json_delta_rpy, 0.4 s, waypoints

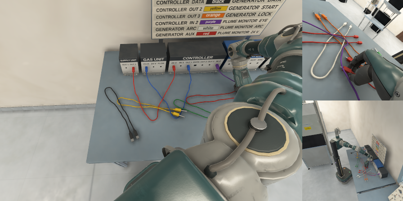R 153 -677 815, -9 -11 -99, -94 34 5, 7, tips 15 33 124, 24 57 125, 6 54 125, -10 40 63, -21 39 57. Base. Head -37 60. Camera 104 -47 1442, 39 -30 -87, -61 -79 0

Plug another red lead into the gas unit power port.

{"arm": {"position": {"x": 8.0, "y": 23.0, "z": 2.3}, "grip": 0.00, "thumb": {"thumb_x": 2.2, "thumb_y": 17.5, "thumb_z": -5.8}, "index": {"index_x": -1.9, "index_y": -8.9, "index_z": -3.6}, "middle": {"middle_x": -0.4, "middle_y": -6.8, "middle_z": -3.7}, "ring": {"ring_x": 0.1, "ring_y": 1.0, "ring_z": -4.9}, "little": {"little_x": 0.0, "little_y": 0.8, "little_z": -3.9}}, "base": {"forward": 0.1, "left": 0.1, "turn_left": 0.0}, "head": {"pan": 0.1, "tilt": 0.0}}
